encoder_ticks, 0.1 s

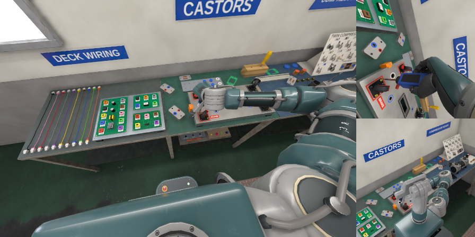R joints 78 64 -101 129 20 -70 49, 501 -216 226, 27 -44 -86, 90 42 7, 36, tips 11 21 124, 21 71 125, 4 73 126, -12 75 121, -27 88 110. Torso joints 793. Base. Head -10 60. Camera 119 -16 717, 49 -8 -87, -17 -98 0
2936,2778,897,3519,2272,1250,2604,36,11,21,124,21,71,125,4,73,126,-12,75,121,-27,88,110,793,0,0,2048,1934,2730

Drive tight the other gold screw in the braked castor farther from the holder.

2936,2794,895,3521,2270,1283,2582,20,15,64,106,20,47,117,4,58,120,-12,72,121,-27,88,110,793,0,0,2048,1935,2729
